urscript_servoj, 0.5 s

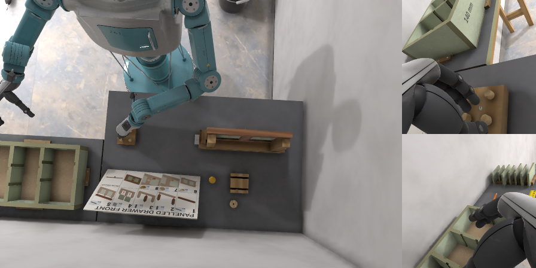R joints 38 39 -3 141 16 -115 113, 486 -339 1165, 78 29 -55, 26 -96 -13, 96, tips 15 -12 123, 21 106 124, 4 106 125. L joints 48 18 -64 95 37 -63 14, 466 -21 846, 0 0 -100, -63 77 0, 24, tips 15 -27 124, 24 -66 126, 6 -66 125. Torso joints 331. Base. Camera 637 298 2244, -12 0 -99, -5 100 0
servoj([0.6589, 0.6851, -0.0530, 2.4592, 0.2798, -2.0031, 1.9771]) # right
rq_move(0) # right
set_thumb([0.015, -0.012, 0.123]) # right
set_index([0.021, 0.106, 0.124]) # right
set_middle([0.004, 0.106, 0.125]) # right
servoj([0.8404, 0.3060, -1.1146, 1.6577, 0.6384, -1.0983, 0.2361]) # left
rq_move(191) # left
set_thumb([0.015, -0.027, 0.124]) # left
set_index([0.024, -0.066, 0.126]) # left
set_middle([0.006, -0.066, 0.125]) # left
set_torso([0.331])
set_base([0.000, 0.000, 0.0000])

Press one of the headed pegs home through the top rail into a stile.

servoj([0.8155, 0.3024, -1.1207, 1.6119, 0.6280, -1.0398, 0.2144]) # left
rq_move(190) # left
set_base([0.000, 0.000, -0.0002])
